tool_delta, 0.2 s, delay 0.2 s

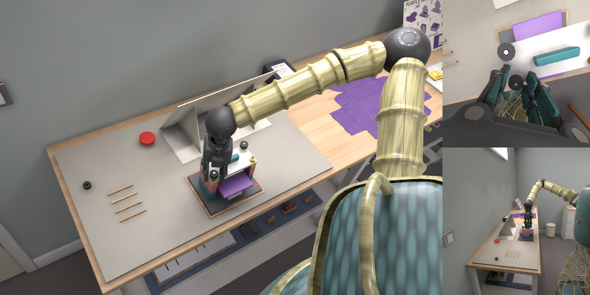R 68 921 639, 0 100 0, 100 0 -1, 34. Base. Camera 1097, 8 78 62, 100 -10 0

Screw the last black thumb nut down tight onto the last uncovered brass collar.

R499499474500500497506
